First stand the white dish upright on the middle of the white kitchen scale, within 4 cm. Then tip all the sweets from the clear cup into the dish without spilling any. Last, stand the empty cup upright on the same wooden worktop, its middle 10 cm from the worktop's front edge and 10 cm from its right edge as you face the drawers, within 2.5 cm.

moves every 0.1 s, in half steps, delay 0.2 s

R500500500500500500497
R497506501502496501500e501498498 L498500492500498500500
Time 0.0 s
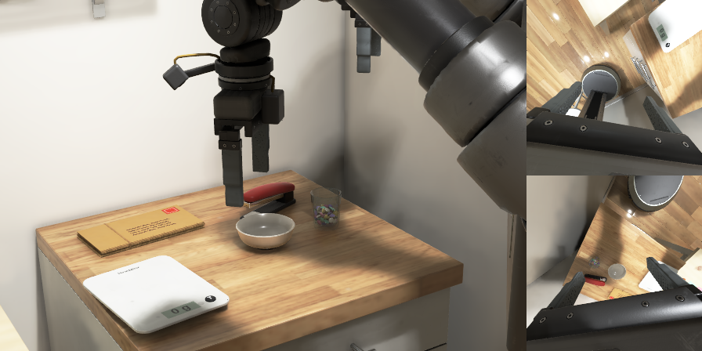C520 R541583608500600500475500403110e524502549 L493597509500600500525500597110e503504449

R494516506503488499488e504496498 L494500477500494500500
R487534508504474500500e493508500 L489500457500490500500
R478552512509460501487e478530505 L484500440500486500500
R469572518513444501500 L481500430500484500500
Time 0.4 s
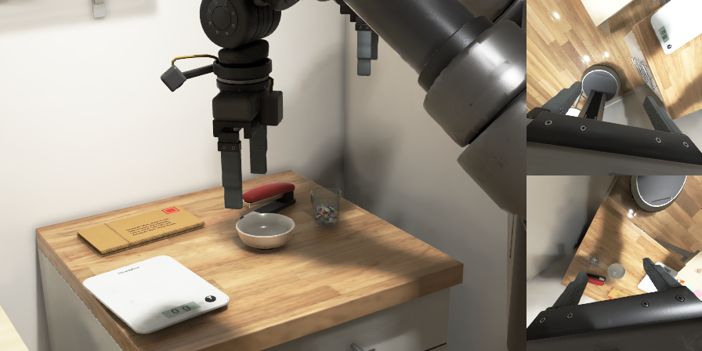C520 R540586609500600502483501401098e524502549 L492597506500600500522500598110e501504445

R460586524516434501486 L480500428500482500500
R458594528515428503500 L480500428500482500500
R458596528516426505484 L482500429500482500500
R458596528515424507500 L482498429498482499500
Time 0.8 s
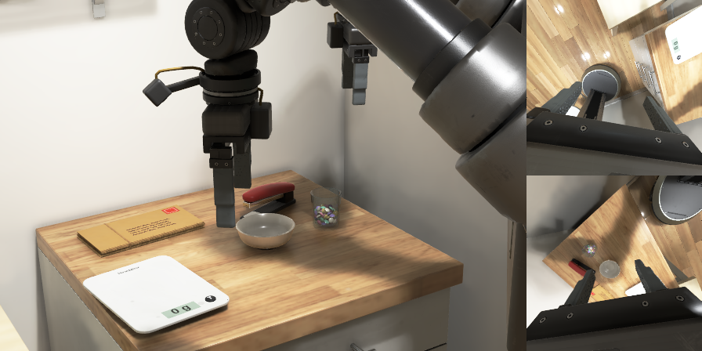C520 R533602614496599510526511404071e516515551 L488597491500600500510500599110e495501432

R457596527515424510485 L483498427498482499500
R454598523514424511500 L482500429500484500500
R453600522513426513493 L485500435500486500500
R454600520511432512500 L486500448500488500500
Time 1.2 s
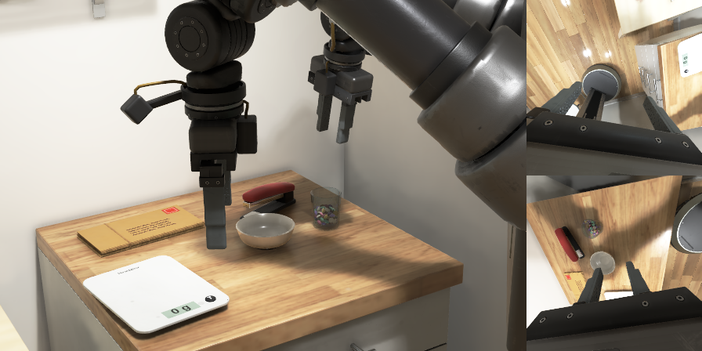C520 R525619618486598514564520426042e512526556 L485597479500600500499500600110e492501422

R458598518508442510500 L489500462498490499500
R465590513506454509500 L495500475498494499500
R471578508505468508500
R478558505501478506500
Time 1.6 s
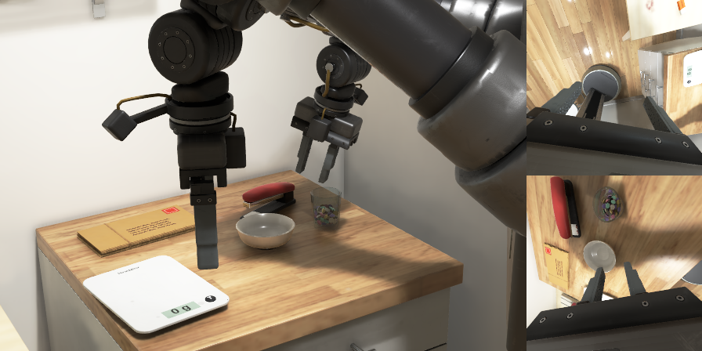C520 R516641622473596511589530465035e511546568 L482597469500600500491500600110e490500411

R484540502501486503500
R492520502501494503500
R498508499
hold
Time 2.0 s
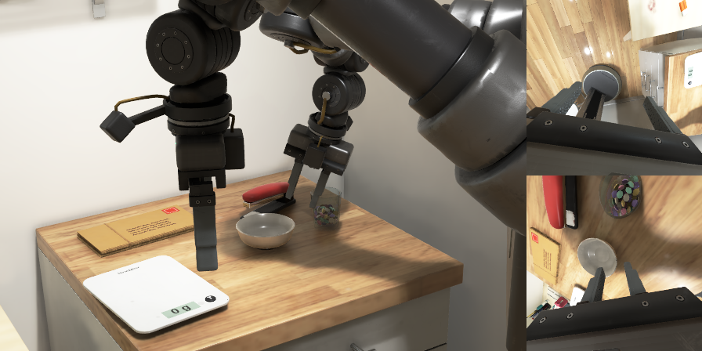C520 R513650623469595508592532476035e511553571 L482597468500600500491500600110e490500411

hold
hold
R494518501
R489538502500500500490
R483560504e500542507
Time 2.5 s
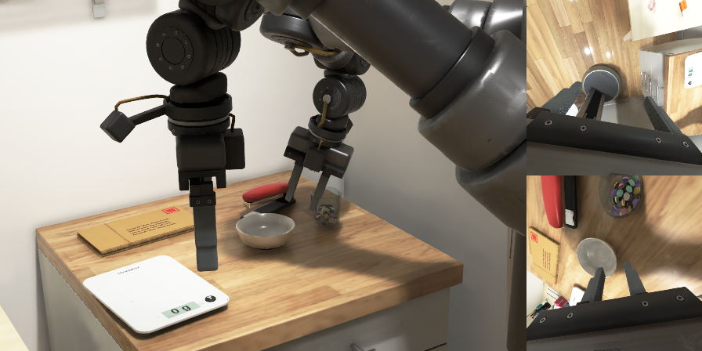C520 R512651623468595508591533476035e511554571 L482597468500600500491500600110e490500411

R481568504500500500485e500544507
R482558505
R488540504
R493518503
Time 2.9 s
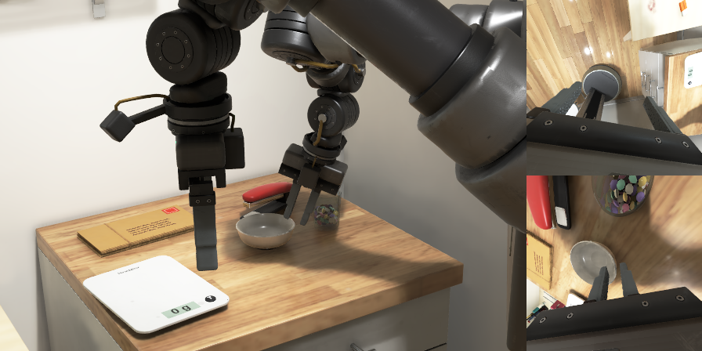C520 R510661624469595508591532476020e512561572 L482597468500600500491500600110e490500411

hold
hold
hold
hold
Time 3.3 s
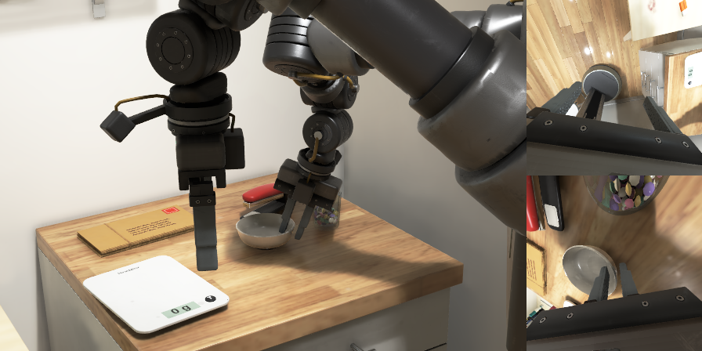C520 R508666624468595508591533476020e512565572 L482597468500600500491500600110e490500411

R500500500500500500480
hold
R501498498
hold
hold
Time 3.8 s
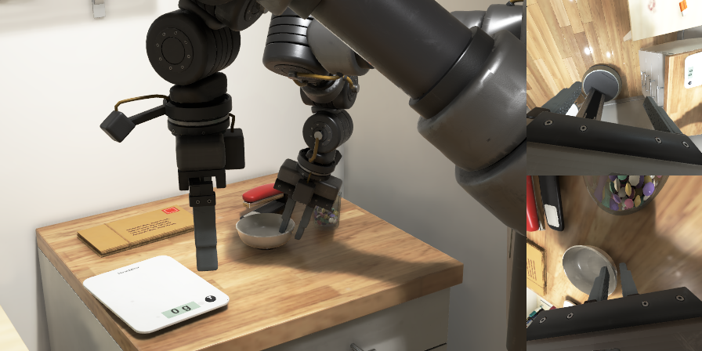C520 R508666624468595508591533476007e512565572 L482597468500600500491500600110e490500411

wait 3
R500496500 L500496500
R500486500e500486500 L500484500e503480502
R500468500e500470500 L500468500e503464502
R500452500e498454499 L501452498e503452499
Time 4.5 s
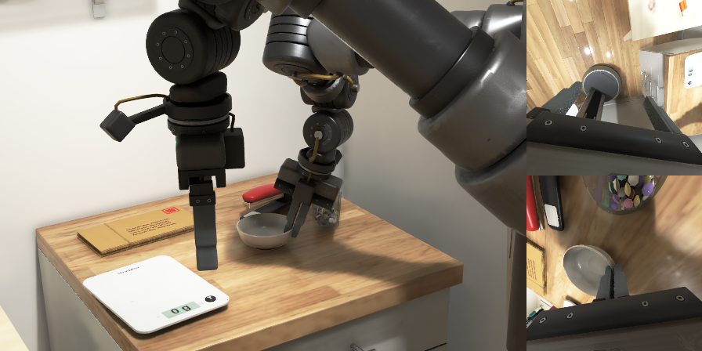C520 R508666624469595508591532476003e512564572 L482597468501600500491500600110e490500411

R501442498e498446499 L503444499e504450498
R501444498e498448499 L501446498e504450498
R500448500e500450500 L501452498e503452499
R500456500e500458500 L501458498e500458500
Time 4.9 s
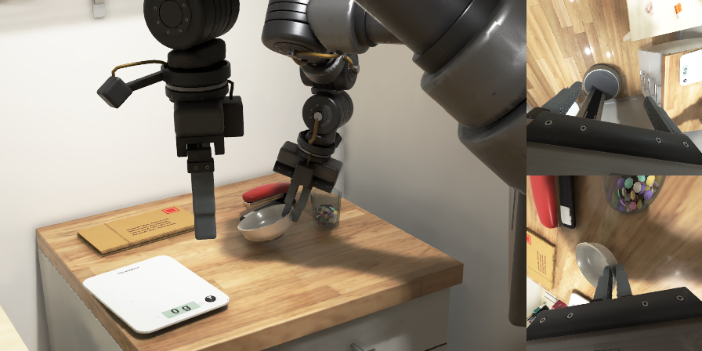C520 R508655624469595508591532476010e512554572 L482586468500600500491500600110e491489411

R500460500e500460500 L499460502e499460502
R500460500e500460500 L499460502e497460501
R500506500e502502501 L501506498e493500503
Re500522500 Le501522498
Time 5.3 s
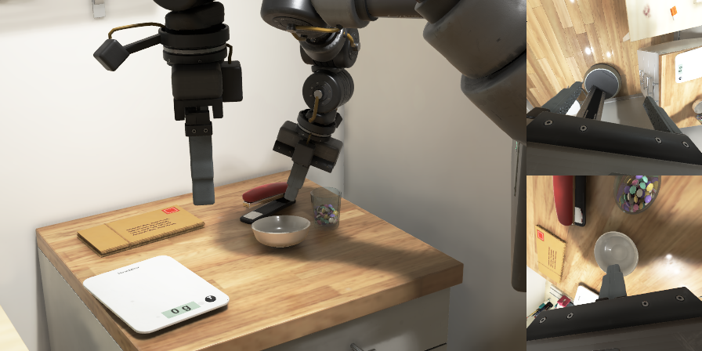C520 R508646624469595508591533476000e512545572 L482578468500600500491500600110e491481411

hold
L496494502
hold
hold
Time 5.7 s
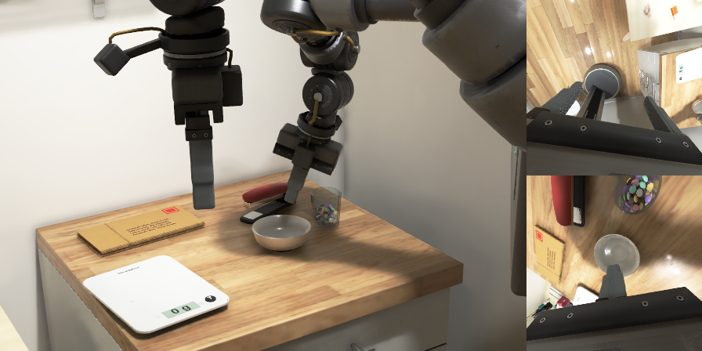C520 R508649624469595508591533476000e512548572 L482580468500600500491500600110e491484411

R512502493500504500535
R523506486500510500500
R537514479500518500500
R545520474500520500500
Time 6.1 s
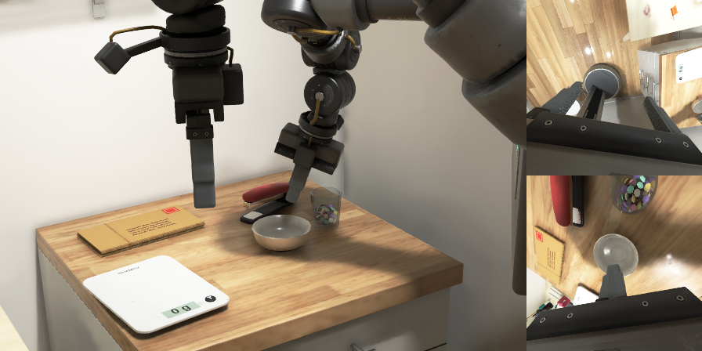C520 R510650623469595509591533473010e511548571 L482580468500600500491500600110e491484411

R539534477500518500500
R523546486500514500488
R503556495
R491556503500504500485 L499500502
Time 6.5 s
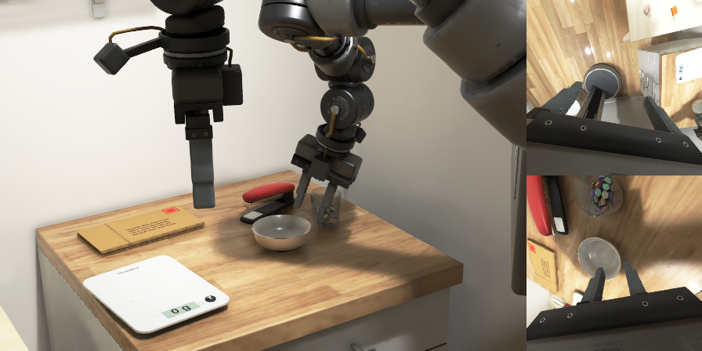C520 R517656619470594513586533462035e511553570 L482580468500600500491500600110e491484411

R486546507
R490532505
R496514502
hold
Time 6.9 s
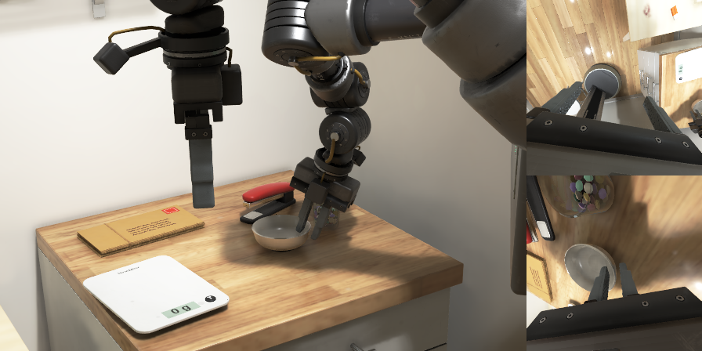C520 R515665620470595513586533460020e511560569 L482580468501600500491500600110e491484411

hold
hold
hold
R498500499500500500480
hold
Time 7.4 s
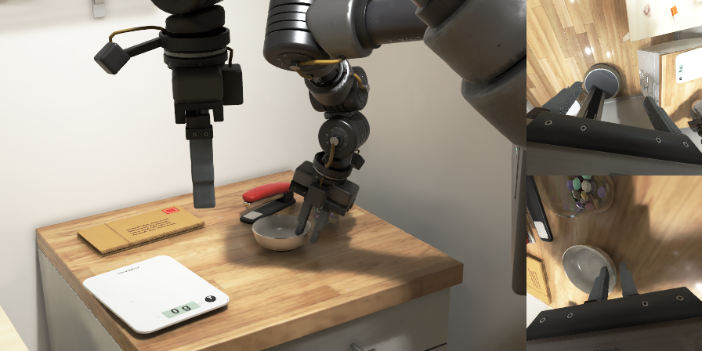C520 R515666620470594514586533460020e511560569 L482580468500600500491500600110e491484411

hold
hold
hold
hold
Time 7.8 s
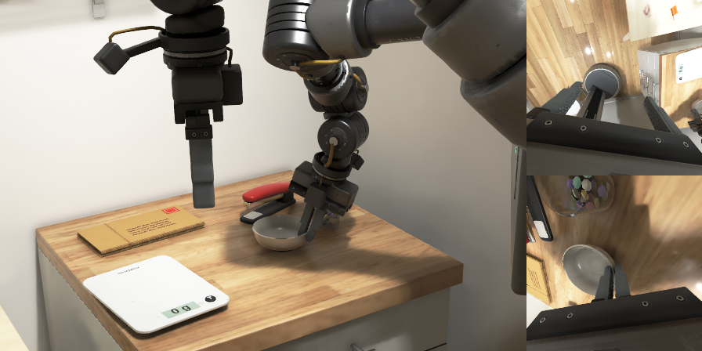C520 R515666620470594514586533460005e511560569 L482580468500600500491500600110e491484411

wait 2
R500484500500496500500
R500466500500494500500
R497446498500490500500
R493438493500484500500
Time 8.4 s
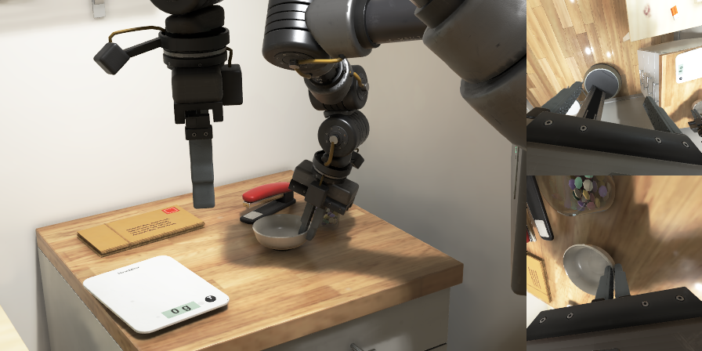C520 R515664620470594513586533462005e511560569 L482580468500600500491500600110e491484411

R468444479500474500500
R442458467500464500500
R414472452500454500500
R399480442500448500500
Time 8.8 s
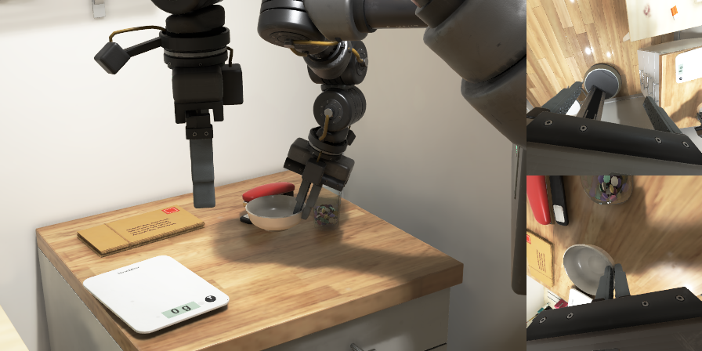C520 R511654617469595509591532474005e510552568 L482580468500600500491500600110e491484411

R392490435500444500500
R390494434501444503500
R392498435501444503500
R392500435499444502500
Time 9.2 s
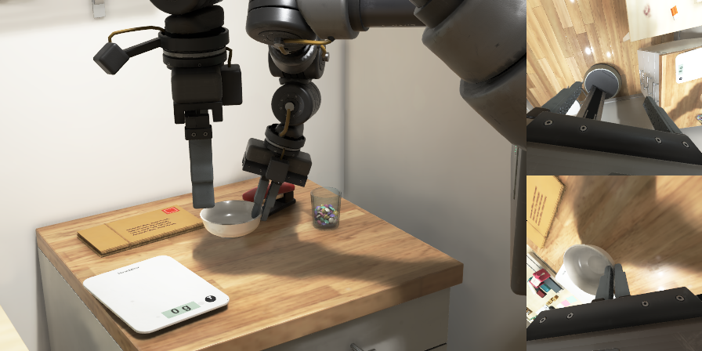C520 R488650604468595496594532512005e505550557 L482580468500600500491500600110e491484411

R397502438499444502500
R401504443499448502500
R417508451501454503500
R437512461501462503500
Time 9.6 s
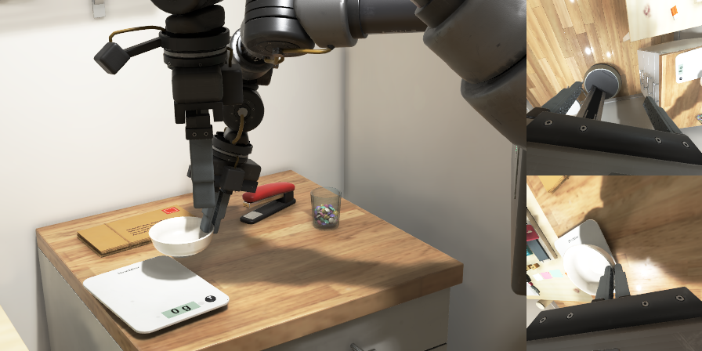C520 R467651592472595484582532547005e505553555 L482580468500600500491500600110e491484411

R460520474499470502500
R478528486499478502500
R492530495499486502500
R498526499499490502500
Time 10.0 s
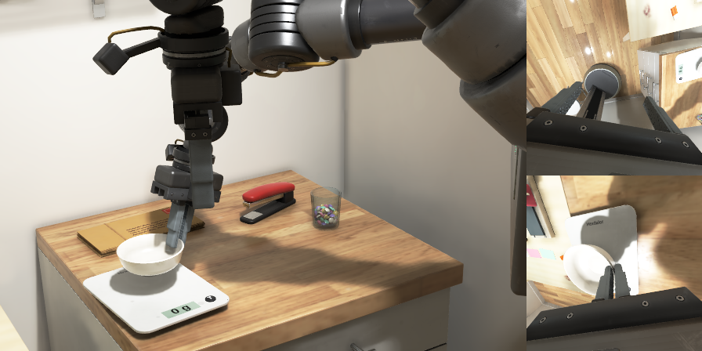C520 R458654586476595478571532563005e506558558 L482580468500600500491500600110e491484411

R500514500
hold
hold
hold
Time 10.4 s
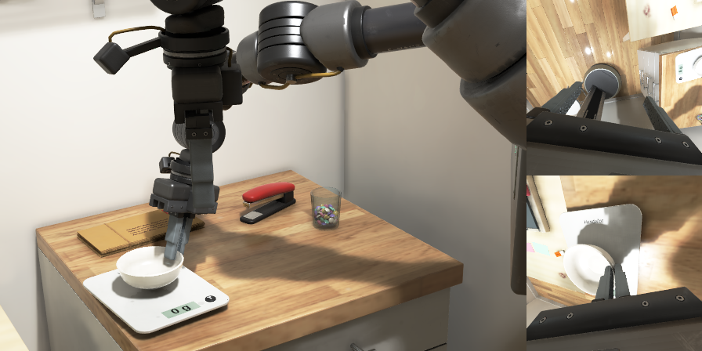C520 R458659586477594477566533567005e509563562 L482580468500600500491500600110e491484411

hold
R500504500
R500510500
R500512500
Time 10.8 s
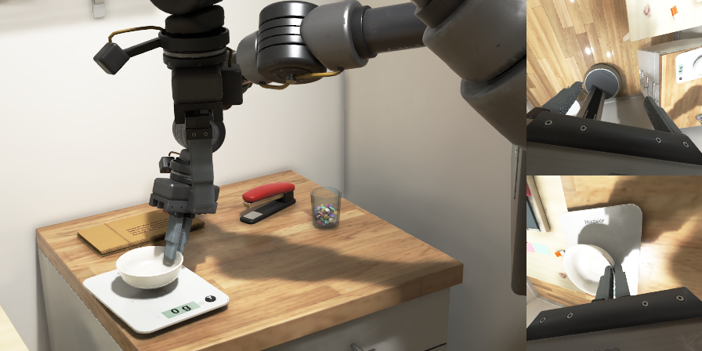C520 R457659586477594477567533567005e509564562 L482580468500600500491500600110e491484411

R500510500
R500508500
R502506501500500500517
hold
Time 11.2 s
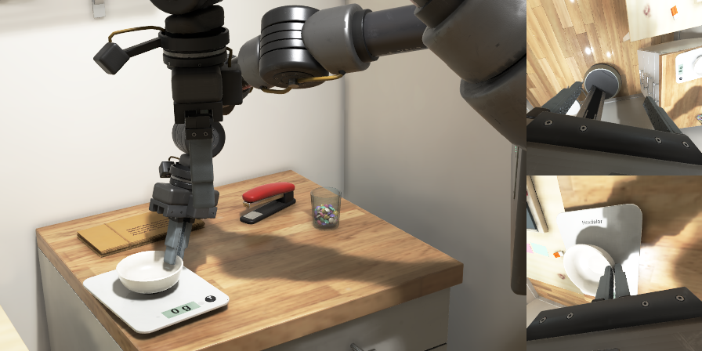C520 R457661586477594477567533567005e510566563 L482580468500600500491500600110e491484411

hold
hold
hold
hold
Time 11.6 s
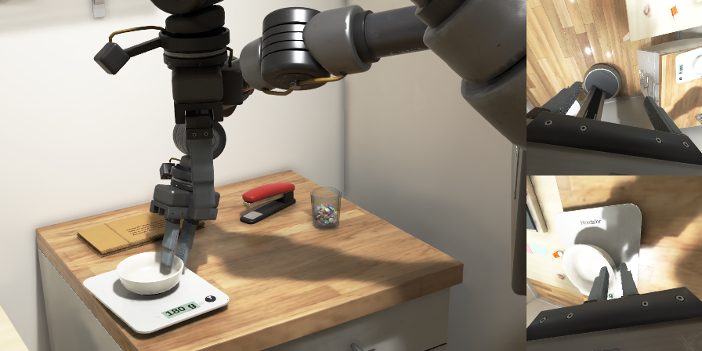C520 R458662586477594477567533567022e510566564 L482580468500600500491500600110e491484411

R499498497
hold
hold
hold
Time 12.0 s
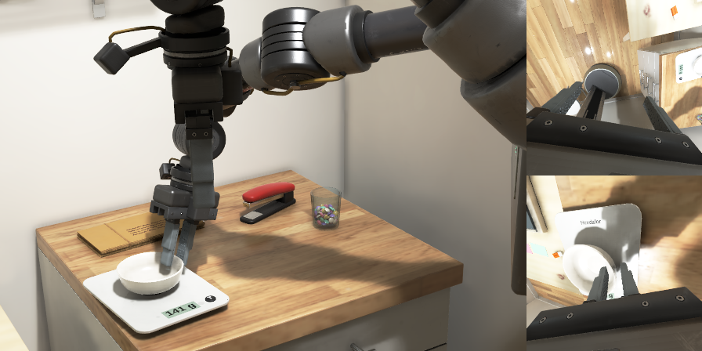C520 R457661585477594477567533567022e510566563 L482580468500600500491500600110e491484411

R504486505500500500503
R509468508500500500508
R515450514502500501500
R524442518504502500518
R544446528511506502500
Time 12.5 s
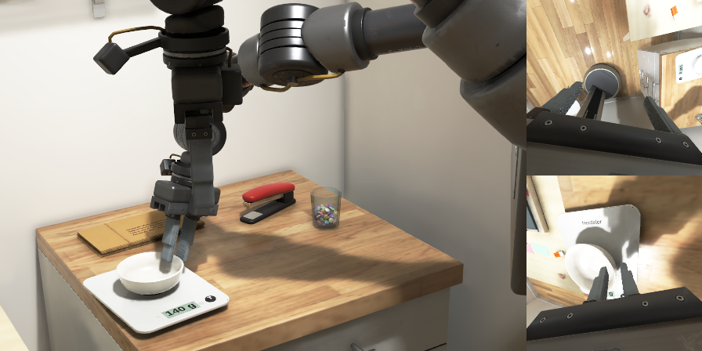C520 R458658587477594477567533567022e508561562 L482580468500600500491500600110e491484411

R565454542517512506529
R590468556527518510500
R607476567535522513514e483476439
R620484573540524512500
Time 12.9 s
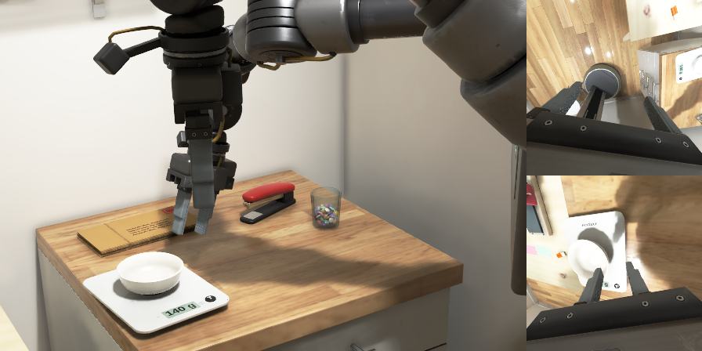C520 R468647594472595486569530566051e503552551 L482580468501600500491500600110e491484411

R625488576540524512509
R626494574540524512500
R627496575543524511508
R626496574543522511500
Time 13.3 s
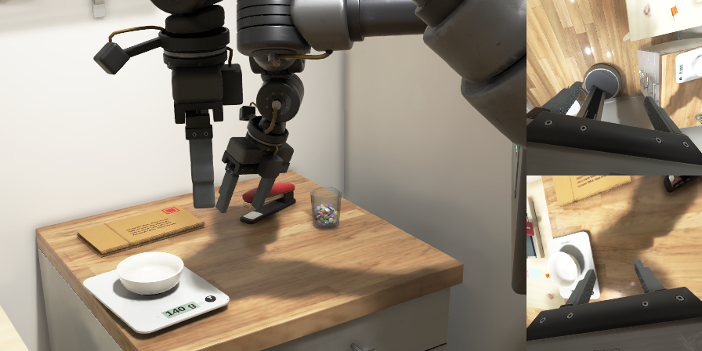C520 R488644606464593513576521561071e502551544 L482580468501600500491500600110e491483411

R624498573542520508506
R616502571541520507500e514570504
R603508565538518508503
R581518555532516506500
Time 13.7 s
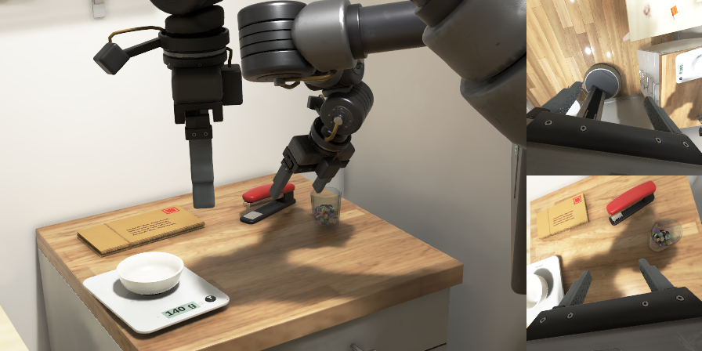C520 R516643623462580547585509553085e504564545 L482580468501600500491500600110e491483411

R555526543526512505500e522588466
R528534535521508504500e521574471
R506544528519506503500
R493540522515506503500
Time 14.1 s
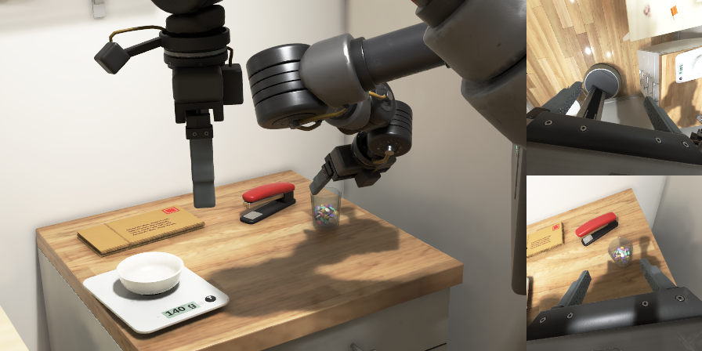C520 R531647633465567565589502546088e508581541 L482580468500600500491500600110e491484411

R491532513509504504500
R495518508
R498508503502502501500
hold
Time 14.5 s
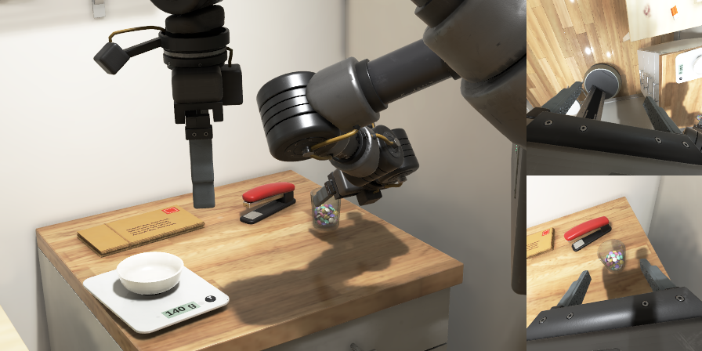C520 R531654637466561571590500544088e510585541 L482580468500600500491500600110e491483411

hold
hold
R496508507
R491518518500500500495
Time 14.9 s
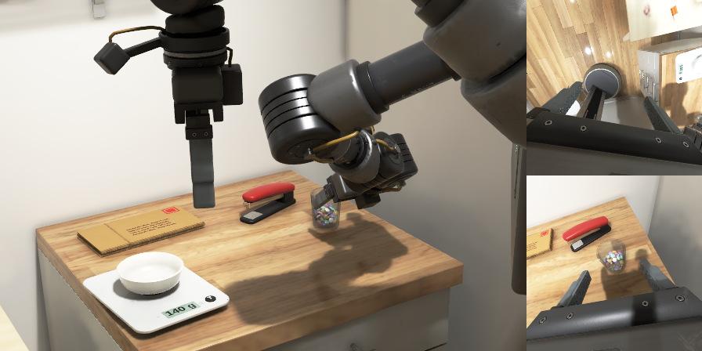C520 R531655637466560572590500543088e510585541 L482580468500600500491500600110e491483411

R487530532
R481536540500500500486
R479536544
R482532539500500500497
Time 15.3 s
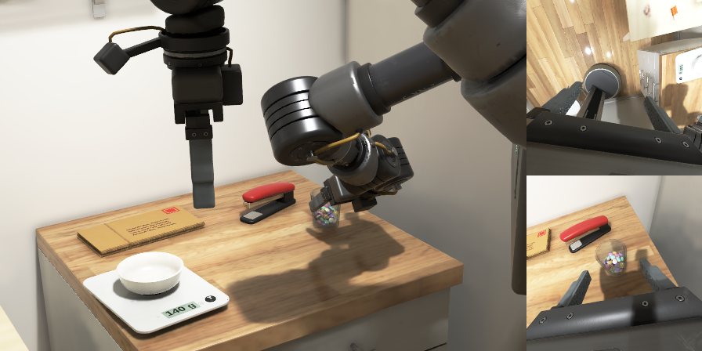C520 R529659641466560572590500543078e512588545 L482580468500600500491500600110e491483411

R486524529
R492516519
R496508509
hold
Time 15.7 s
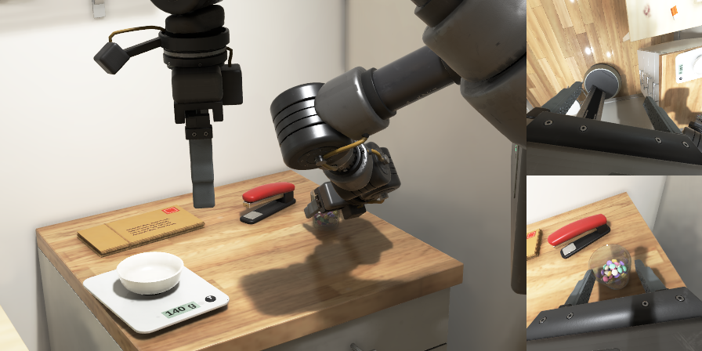C520 R525665648466560572590500543071e515591550 L482580468500600500491500600110e491483411

hold
hold
R498498499500500500483
hold
hold
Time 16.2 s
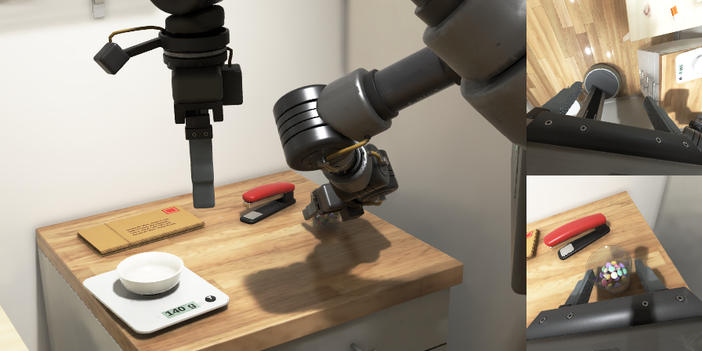C520 R525666649466560572590500543071e515591550 L482580468500600500491500600110e491483411

hold
hold
hold
R500500500500500500497
